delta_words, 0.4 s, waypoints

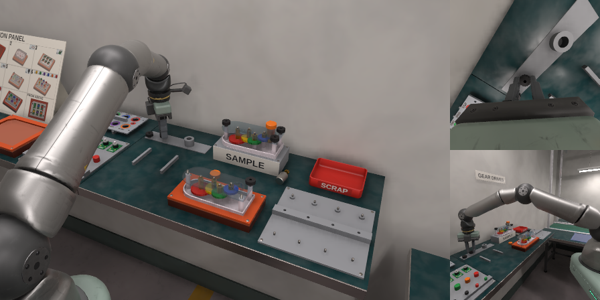R -202 581 1023, 0 100 0, 33 0 -94, 22. Base. Camera 601, 0 54 84, 100 0 0

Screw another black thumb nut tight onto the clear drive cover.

R right 22 up 61 near 34 ccw 27 close 22 B500500500
